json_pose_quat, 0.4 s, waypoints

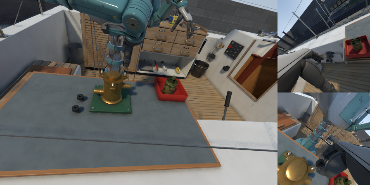R 382 -284 208, 0 0 -100, -65 76 0, 19, tips 15 30 124, 24 65 125, 7 63 125. L 369 179 285, 0 0 -100, -100 0 0, 96, tips 15 12 123, 21 -106 124, 4 -106 125. Base. Camera 720 -654 464, -43 65 -63, 73 66 19
{"right": {"position": [0.382, -0.284, 0.208], "rotation": [0.001, -0.345, 0.939, -0.001], "gripper": 0.019, "thumb": [0.015, 0.030, 0.124], "index": [0.024, 0.065, 0.125], "middle": [0.007, 0.063, 0.125]}, "left": {"position": [0.369, 0.179, 0.285], "rotation": [0.000, -0.707, 0.707, 0.000], "gripper": 0.096, "thumb": [0.015, 0.012, 0.123], "index": [0.021, -0.106, 0.124], "middle": [0.004, -0.106, 0.125]}, "base": [0.000, 0.000, 0.000]}

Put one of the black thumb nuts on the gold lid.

{"right": {"position": [0.381, -0.283, 0.203], "rotation": [0.001, -0.368, 0.930, -0.001], "gripper": 0.004, "thumb": [0.017, 0.049, 0.118], "index": [0.022, 0.055, 0.122], "middle": [0.006, 0.053, 0.121]}}
